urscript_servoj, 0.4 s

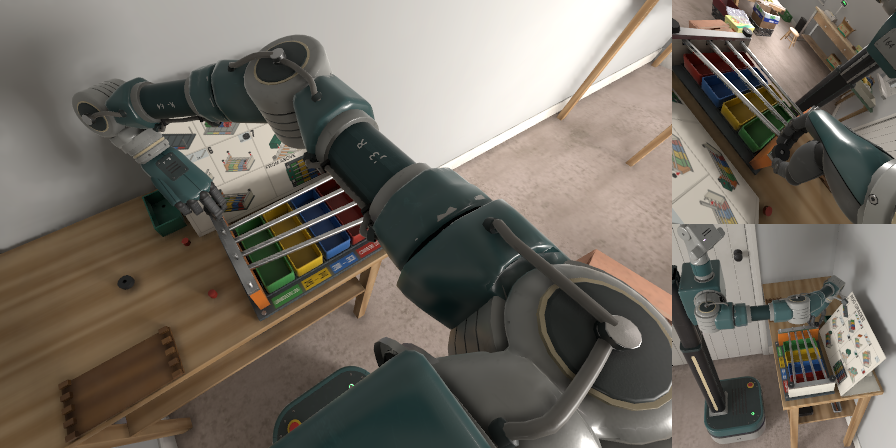R joints 88 3 -107 51 -65 109 27, 539 -4 134, 1 -1 -100, -93 -36 0, 21, tips 16 30 124, 23 66 125, 6 67 125, -10 42 56, -22 41 51. Torso joints 703. Base. Head -32 59. Camera 114 -38 629, 44 -28 -86, -53 -85 0
servoj([1.5411, 0.0558, -1.8666, 0.8971, -1.1317, 1.9008, 0.4776])
rq_move(199)
set_thumb([0.016, 0.030, 0.124])
set_index([0.023, 0.066, 0.125])
set_middle([0.006, 0.067, 0.125])
set_ring([-0.010, 0.042, 0.056])
set_little([-0.022, 0.041, 0.051])
set_torso([0.703])
set_base([0.000, 0.000, 0.0000])
set_head([-0.5591, 1.0220])

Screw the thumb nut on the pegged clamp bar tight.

servoj([1.5141, 0.1487, -1.7964, 0.9153, -1.0064, 1.7897, 0.8403])
rq_move(234)
set_thumb([0.016, 0.031, 0.124])
set_index([0.023, 0.065, 0.124])
set_ring([-0.011, 0.042, 0.056])
set_base([0.000, 0.000, 0.0005])
